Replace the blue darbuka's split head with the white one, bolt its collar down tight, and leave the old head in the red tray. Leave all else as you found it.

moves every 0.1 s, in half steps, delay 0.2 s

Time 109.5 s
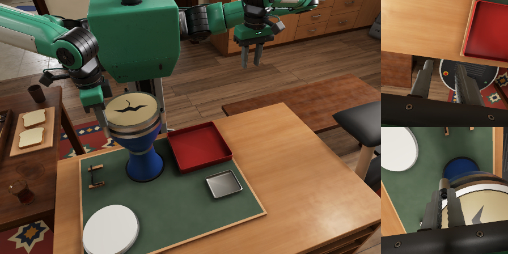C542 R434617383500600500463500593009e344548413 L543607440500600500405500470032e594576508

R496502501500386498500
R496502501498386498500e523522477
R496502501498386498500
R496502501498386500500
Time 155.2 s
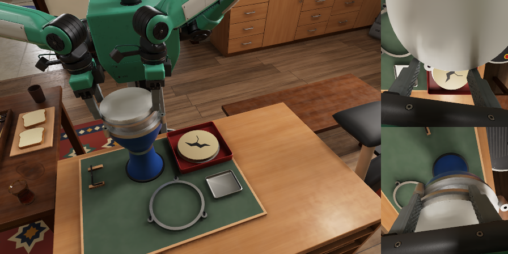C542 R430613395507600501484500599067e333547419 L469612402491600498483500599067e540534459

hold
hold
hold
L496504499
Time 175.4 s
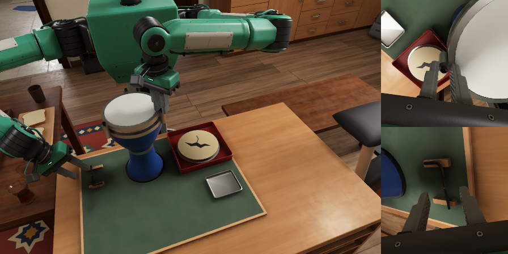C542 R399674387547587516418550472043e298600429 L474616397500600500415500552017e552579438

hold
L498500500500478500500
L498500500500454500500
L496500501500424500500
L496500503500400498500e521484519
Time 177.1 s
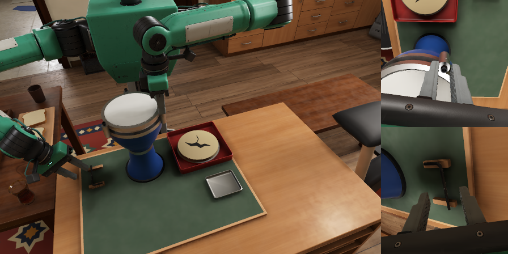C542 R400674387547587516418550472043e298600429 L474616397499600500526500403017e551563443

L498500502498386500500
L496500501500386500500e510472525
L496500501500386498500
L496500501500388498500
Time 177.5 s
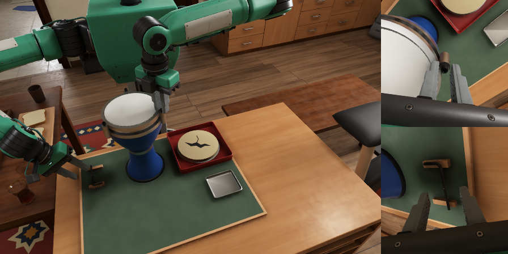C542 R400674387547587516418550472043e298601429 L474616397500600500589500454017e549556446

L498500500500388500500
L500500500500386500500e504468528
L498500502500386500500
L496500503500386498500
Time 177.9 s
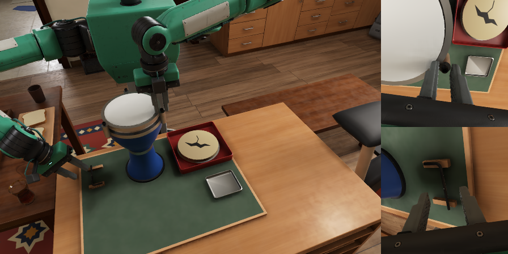C542 R399674387547587516418550472043e298601429 L474616397500600500597500525017e546549449

L496500501500386498500
L498500500500390500500
L498500502500412500500e497472525
L498500502500438500500
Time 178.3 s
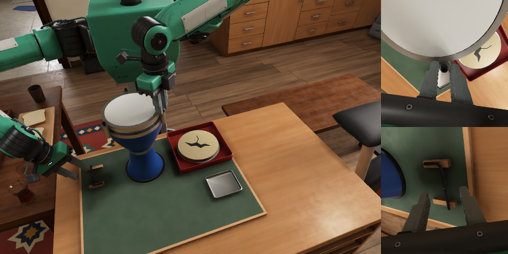C542 R400674387547587516418550472043e298601429 L474616397500600500537500593017e541541453

L496500501500468500500
hold
hold
hold
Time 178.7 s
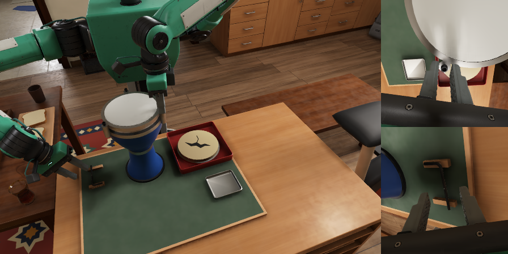C542 R400674387547587516418550472043e298601429 L474616397500600500490500599017e538536455

L498502502500500498500
L498502502498504498483
L496502503498524500500
L496500503500550500500
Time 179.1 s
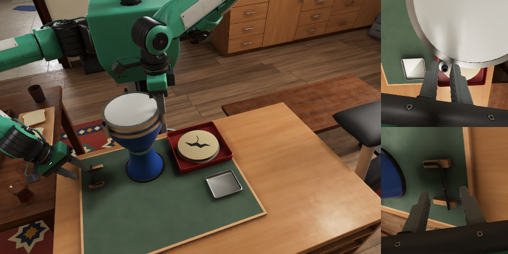C542 R400674387547587516418550472043e298601429 L474616397500600500489500599017e537536455

L496500503500580500500
L496500503500602500500
L496500503500612500500
L496500503500614500500e543544492
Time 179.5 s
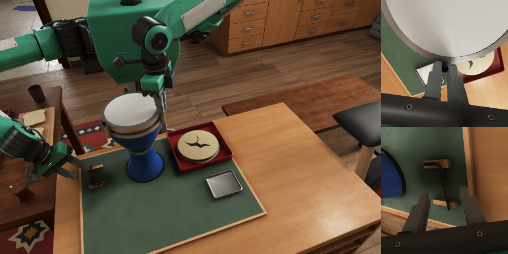C542 R400674387547587516418550472043e298601429 L474616397500600500523500597009e540539454

L496500503500614500500
L496500503500614500500
L496500501502612500500
L496500501502612500500e536542495
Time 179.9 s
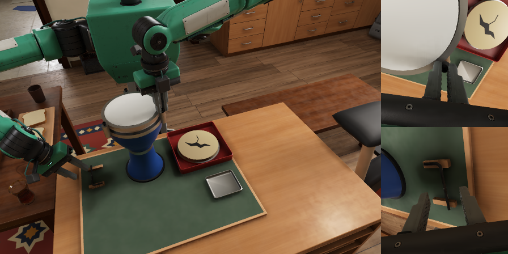C542 R400674387547587516418550472043e298601429 L474616397500600499592500540009e545547450

L496500501500614502500
L496500501500614502500
L496500503500612502500e532538499
L496500503500612500500
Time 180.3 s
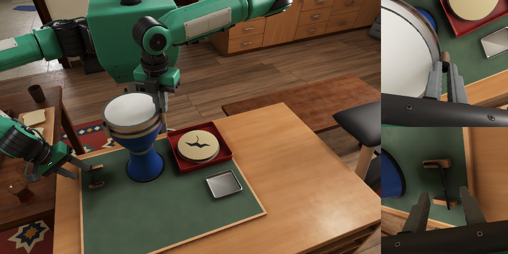C542 R400674387547587516418550472043e298600429 L474616397500600500595500469009e549555446

L496500501500614500500
L496500501500614500500e526538500
L496500503500614502500
L496500501500614502500
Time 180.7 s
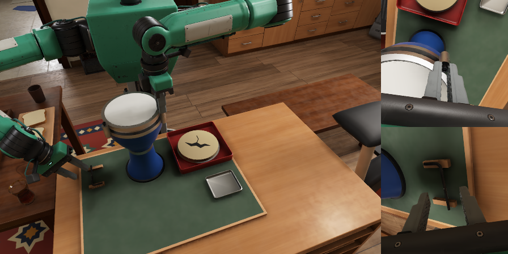C542 R400674387547587516418550472043e298600429 L474616397500600500532500405009e550562444

L496502501500614500500e525532503
L496502501500612500500
L496502501500612500500
L496502501500614500500
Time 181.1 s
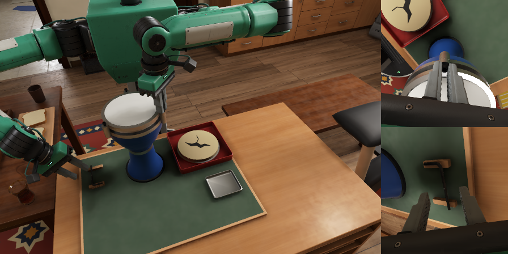C542 R400674387547587516418550472043e298601429 L474616398500600500451500413009e551568441

L496502501500614500500e523528505
L496502501500614502500
L496502501500614500500
L496502501500610500500
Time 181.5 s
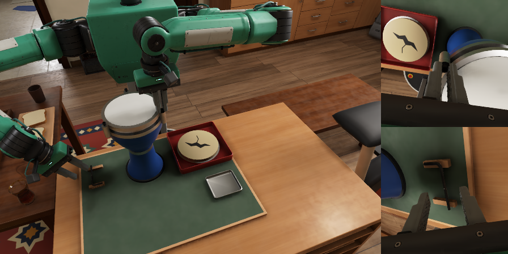C542 R400674387547587516418550472043e298601429 L474616398500600500403500477009e551574439

L496502501500592500500e519520507
L496502501500564500510
L496502501500508500508
L496502501500454500500
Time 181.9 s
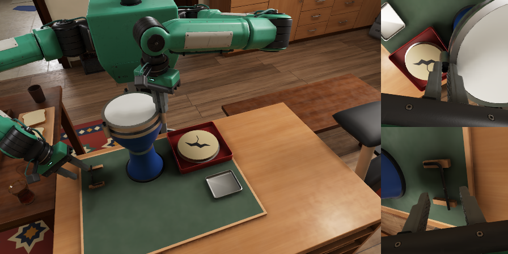C542 R400674387547587516418550472043e298601429 L475616398501600500412500547009e551578438

L496500503500416500500
L496500503500396500500e523484521
L496500503500388500500
L498500500500386500500
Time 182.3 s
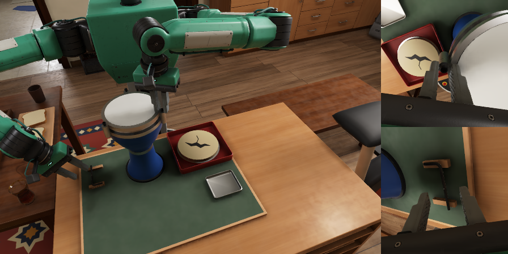C542 R400674387547587516418550472043e298601429 L474616398500600501401500512017e551577438

L498500500500386500500
L498500500500386498500e519478521
L496500503500386498500
L496500503500386500500
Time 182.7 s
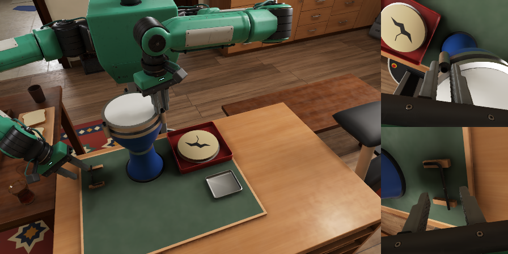C542 R400674387547587516418550472043e298601429 L474616397500600501418500443017e552573440

L496502501500386500500e522480523
L498502500500386500500
L496500501500386500500
L498500500500388498500e516476524
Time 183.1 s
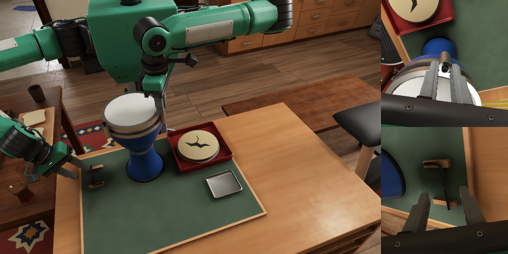C542 R400674387547587516418550472043e298601429 L474616398500600501487501401017e551566442

L498500500500388498500
L496500503500386500500
L496500501498386500500e512472525
L498502500500386498500
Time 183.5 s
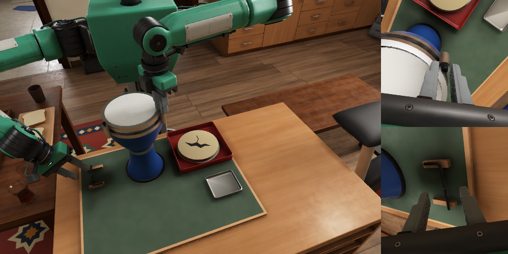C542 R400674387547587516418550472043e298601429 L474616397500600500564500423017e550560445

L498500500500386498500
L496500503500386500500e508470525
L498500502500388500500
L498500502500388500500
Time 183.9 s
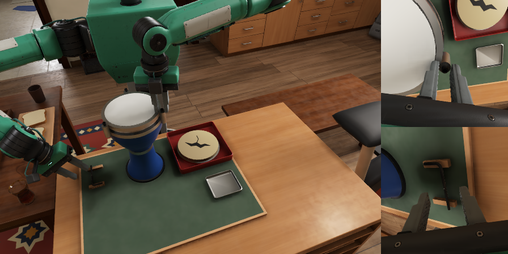C542 R400674387547587516418550472043e298601429 L474616397500600500600500507017e548553447

L498500500500386498500
L496500501500386498500e496464527
L496500501500386500500
L496500501500390500500
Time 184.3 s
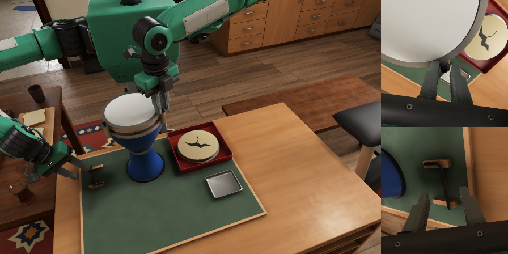C542 R400674387547587516418550472043e298600429 L474616398500600500562500578017e544546451

L498500500500404500500
L498500500500424498500
L498500502500456498500
L496502503500484500500
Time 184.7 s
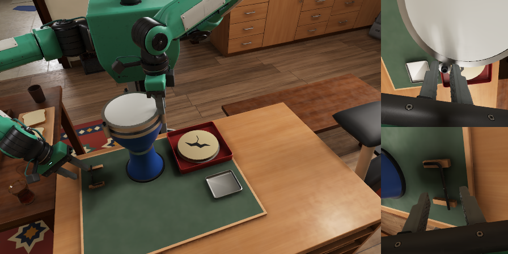C542 R400674387547587516418550472043e298600429 L474616397500600500493500600017e539538454

L498502500
hold
hold
hold
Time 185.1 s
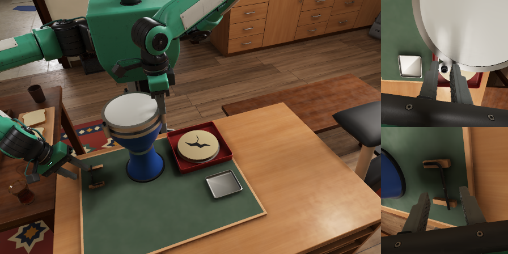C542 R400674387547587516418550472043e298600429 L474616397500600500480500598017e538536455

L498498500500506500483
L498498500500530500500
L498500500500558500500e537522503
L498502502500586500500
L498502502500604500500
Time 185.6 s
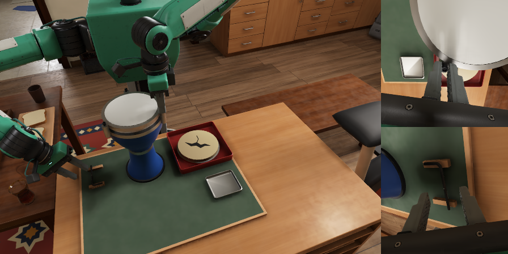C542 R399674387547587516418550472043e298600429 L474616397500600500489500599009e539537455

L498502502500612500500
L498502502500614500500
L496502503500612502500e542542494
L496502503500612502500
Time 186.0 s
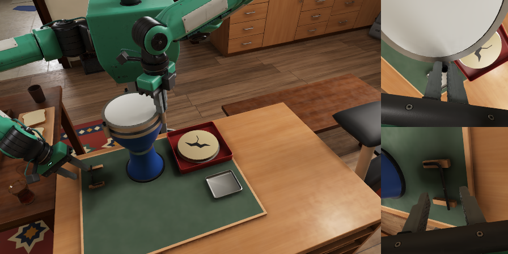C542 R399674387547587516418550472043e298601429 L474616397500600500556500583008e543544451

L496502503500614500500
L498502502500614500500
L498502502500614500500e534542497
L498502502500614500500
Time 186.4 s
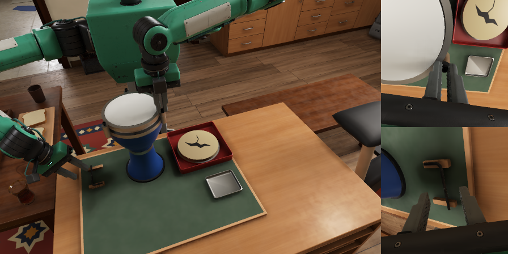C542 R400674387547587516418550472043e298600429 L474616397500600500599500515008e547552448

L498502502500612500500
L498502502500612500500e528538498
L498502502502614500500
L498502502502614500500
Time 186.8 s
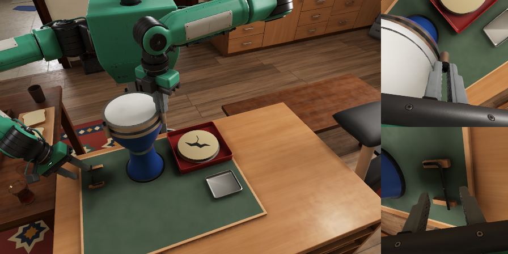C542 R399674387547587516418550472043e298601429 L474616397500600500578500437008e550559445

L498502502500614500500e524534501
L498502502500614500500
L498502502500612500500
L498502502500612500500
